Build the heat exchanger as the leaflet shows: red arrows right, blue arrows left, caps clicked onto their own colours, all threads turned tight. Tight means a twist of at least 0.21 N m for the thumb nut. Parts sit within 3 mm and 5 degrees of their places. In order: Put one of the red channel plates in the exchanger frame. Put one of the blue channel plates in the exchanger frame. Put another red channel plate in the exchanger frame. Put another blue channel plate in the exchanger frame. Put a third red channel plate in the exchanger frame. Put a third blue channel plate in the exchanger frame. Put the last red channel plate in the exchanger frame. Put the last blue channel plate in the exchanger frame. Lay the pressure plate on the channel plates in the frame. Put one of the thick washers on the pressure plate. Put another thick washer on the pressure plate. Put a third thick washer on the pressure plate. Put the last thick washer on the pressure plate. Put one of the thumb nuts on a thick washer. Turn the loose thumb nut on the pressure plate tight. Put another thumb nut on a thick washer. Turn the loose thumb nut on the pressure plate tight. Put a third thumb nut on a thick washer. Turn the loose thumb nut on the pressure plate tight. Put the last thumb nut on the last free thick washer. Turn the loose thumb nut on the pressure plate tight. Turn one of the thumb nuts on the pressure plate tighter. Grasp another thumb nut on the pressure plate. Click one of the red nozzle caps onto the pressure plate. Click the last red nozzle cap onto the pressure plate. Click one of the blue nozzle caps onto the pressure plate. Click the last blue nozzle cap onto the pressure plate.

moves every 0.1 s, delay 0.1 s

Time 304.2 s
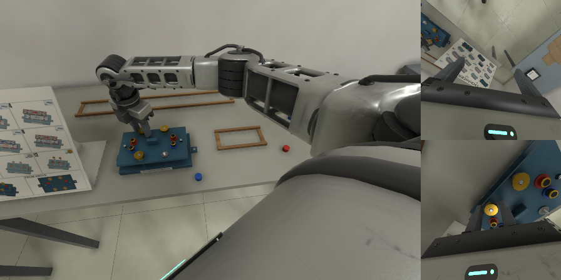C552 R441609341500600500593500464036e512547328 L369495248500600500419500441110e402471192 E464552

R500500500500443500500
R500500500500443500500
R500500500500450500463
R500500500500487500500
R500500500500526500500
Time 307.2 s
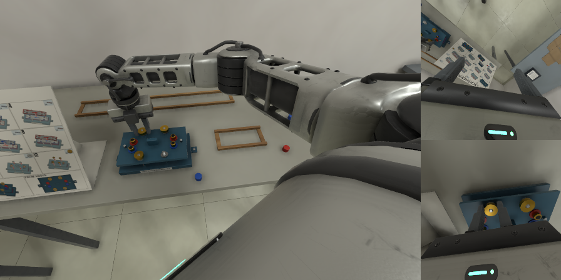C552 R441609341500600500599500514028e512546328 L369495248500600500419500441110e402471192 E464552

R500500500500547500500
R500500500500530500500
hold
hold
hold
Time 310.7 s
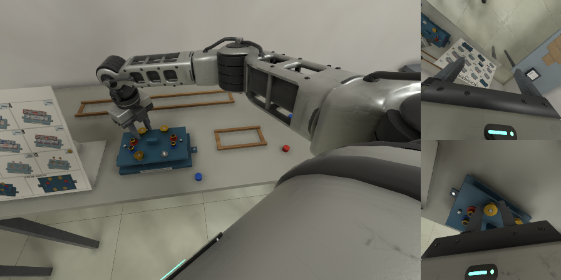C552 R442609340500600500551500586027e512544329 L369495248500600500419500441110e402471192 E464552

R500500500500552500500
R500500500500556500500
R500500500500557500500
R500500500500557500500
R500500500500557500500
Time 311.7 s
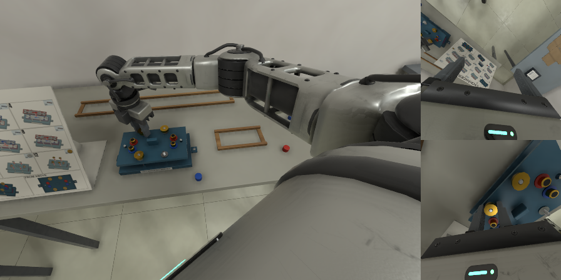C552 R442609340500600500589500454026e512547328 L369495248500600500419500441110e402471192 E464552

R500500500500480500511
R500500500500460500500
R500500500500452500500
R500500500500452500500
R500500500500451500500
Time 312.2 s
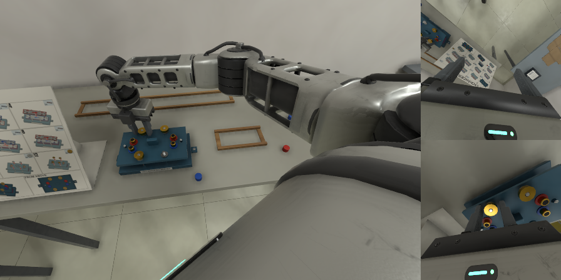C552 R442609340500600500600500498037e512546328 L369495248500600500419500441110e402471192 E464552

R500500500500451500500
R500500500500451500500
R500500500500458500463
R500500500500491500500
R500500500500527500500
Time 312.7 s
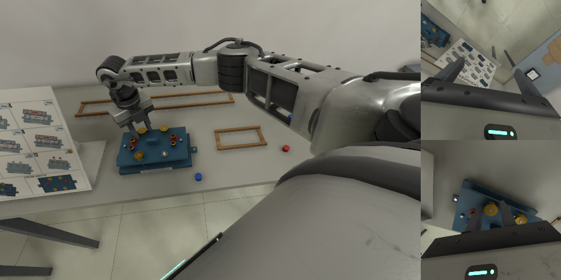C552 R442609340500600500566500575030e512544329 L369495248500600500419500441110e402471192 E464552

R500500500500546500500
R500500500500550500500
R500500500500549500500
R500501500500550500500
R500501500500550500500
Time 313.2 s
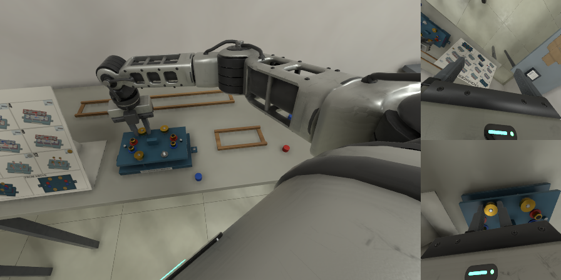C552 R442609340500600500599500514028e512545329 L369495248500600500419500441110e402471192 E464552

R500501500500546500500
R500500500500529500500
R500500500500512500500
hold
hold
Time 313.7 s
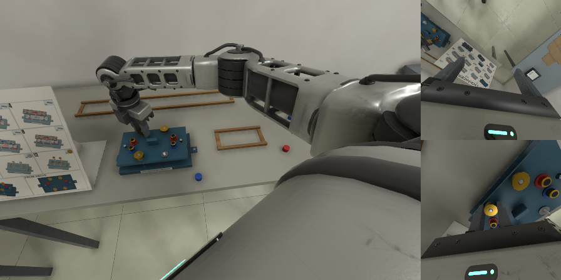C552 R442609340500600500589500454026e512547328 L369495248500600500419500441110e402471192 E464552

R500500500500480500511
R500500500500460500500
R500500500500452500500
R500500501500452500500
R500500500500451500500
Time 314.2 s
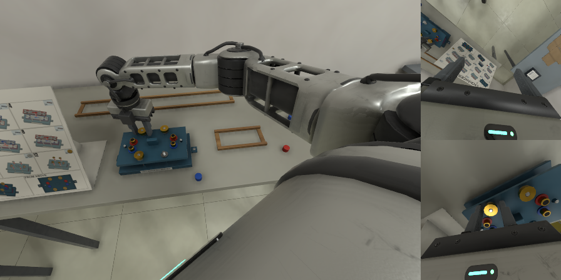C552 R442609340500600500600500498037e512546328 L369495248500600500419500441110e402471192 E464552

R500500500500451500500
R500500500500451500500
R500500500500458500463
R500500500500491500500
R500500500500527500500
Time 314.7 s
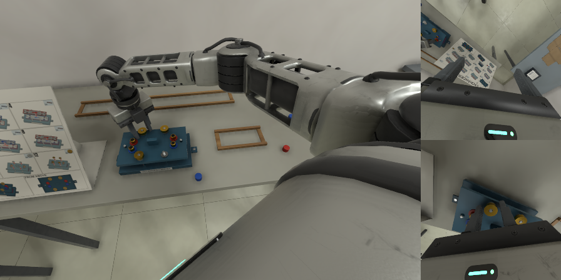C552 R442609340500600500566500575034e512544329 L369495248500600500419500441110e402471192 E464552

R500500500500546500500
R500500500500549500500
R500500500500549500500
R500500500500550500500
R500500500500550500500
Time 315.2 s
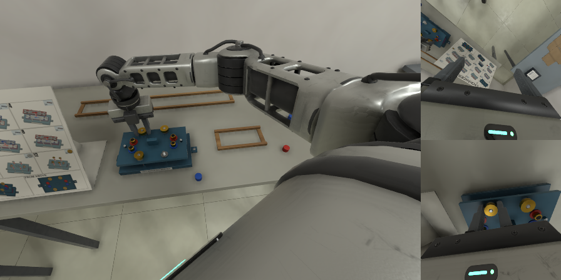C552 R442609341500600500599500514028e512545329 L369495248500600500419500441110e402471192 E464552

R500500500500546500500
R500500500500529500500
R500500500500512500500
hold
hold
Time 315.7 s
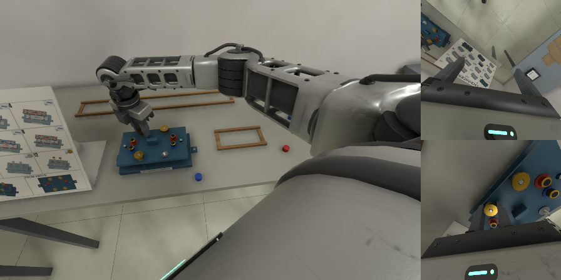C552 R442609340500600500589500454026e512547328 L369495248500600500419500441110e402471192 E464552

R500500500500478500511
R500500500500455500500
R500500500500445500500
R500500500500444500500
R500500500500444500500
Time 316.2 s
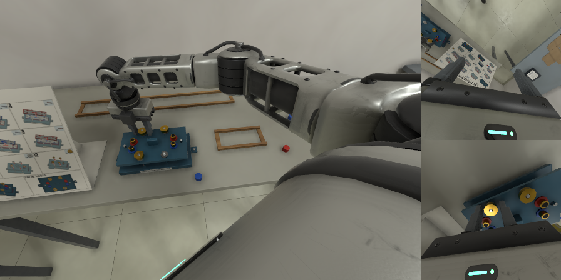C552 R442609340500600500600500504037e512546329 L369495248500600500419500441110e402471192 E464552

R500500500500444500500
R500500500500444500500
R500500500500452500463
R500500500500490500500
R500500500500531500500
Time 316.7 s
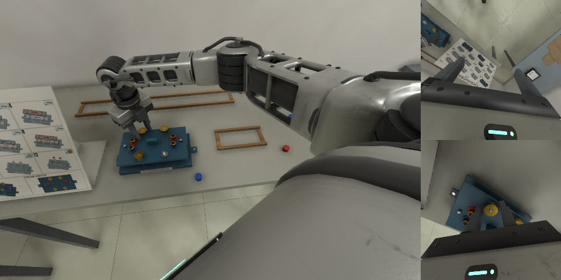C552 R442609340500600500551500586030e512544329 L369495248500600500419500441110e402471192 E464552

R500500500500552500500
R500500500500557500500
R500500500500557500500
R500500500500556500500
R500501500500556500500
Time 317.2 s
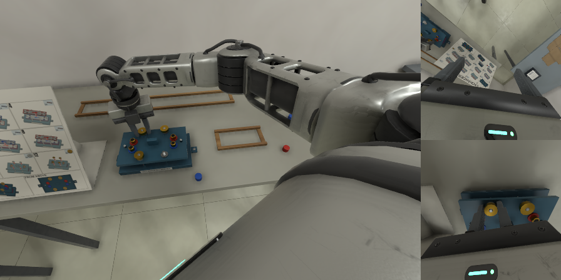C552 R442609340500600500597500522027e512545329 L369495248500600500419500441110e402471192 E464552

R500501500500553500500
R500501500500534500500
R500500500500513500500
hold
hold
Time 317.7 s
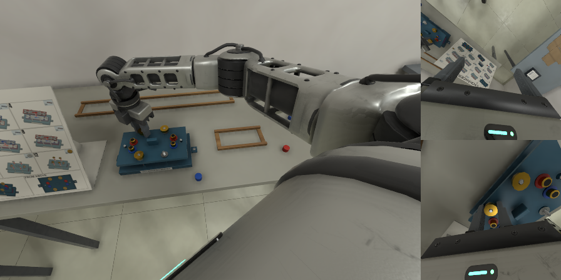C552 R441609340500600500589500454026e512547328 L369495248500600500419500441110e402471192 E464552

R500500500500478500511
R500500500500455500500
R500500501500445500500
R500500501500445500500
R500500500500445500500
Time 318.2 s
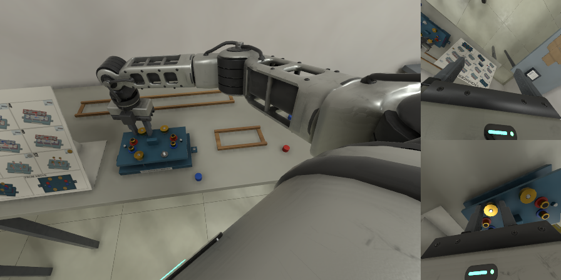C552 R442609341500600500600500505037e512546329 L369495248500600500419500441110e402471192 E464552

R500500499500444500500
R500500500500444500500
R500500500500452500463
R500500500500490500500
R500500500500531500500
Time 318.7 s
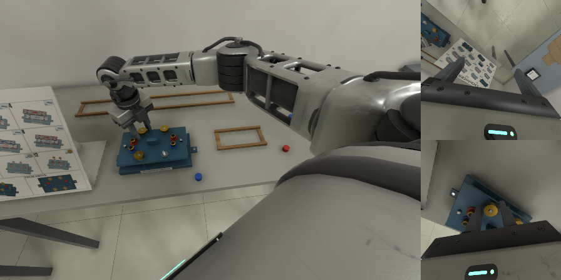C552 R442609341500600500551500586030e512544329 L369495248500600500419500441110e402471192 E464552

R500500500500552500500
R500500500500556500500
R500500500500556500500
R500500500500557500500
R500500500500557500500
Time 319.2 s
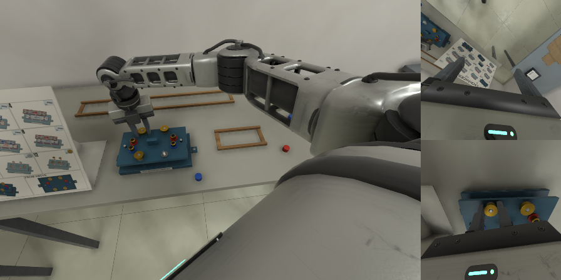C552 R442609340500600500597500523027e512545329 L369495248500600500419500441110e402471192 E464552

R500500500500553500500
R500500500500534500500
hold
hold
hold
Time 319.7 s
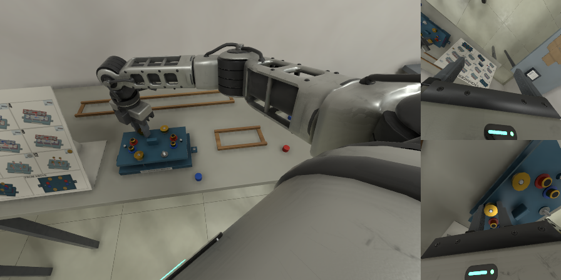C552 R442609340500600500589500454026e512547328 L369495248500600500419500441110e402471192 E464552

R500500500500478500511
R500500500500455500500
R500500500500446500500
R500500500500445500500
R500500500500444500500
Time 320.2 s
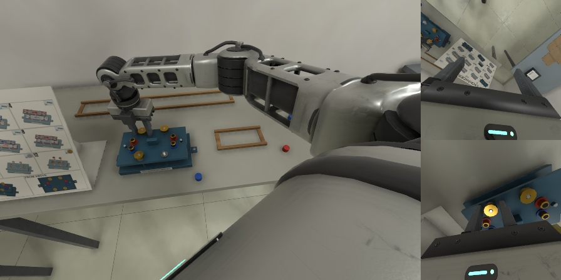C552 R442609340500600500600500504037e512546329 L369495248500600500419500441110e402471192 E464552

R500500500500444500500
R500500500500444500500
R500500500500452500463
R500500500500490500500
R500500500500531500500
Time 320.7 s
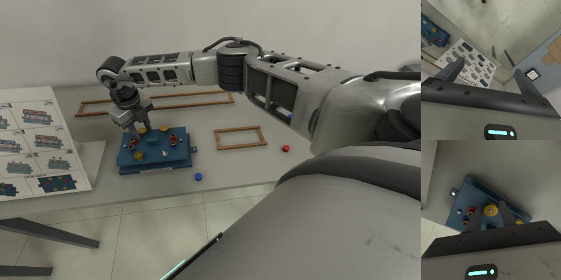C552 R442609340500600500551500586033e512544329 L369495248500600500419500441110e402471192 E464552

R500500500500552500500
R500500500500556500500
R500501500500557500500
R500501500500557500500
R500501500500557500500
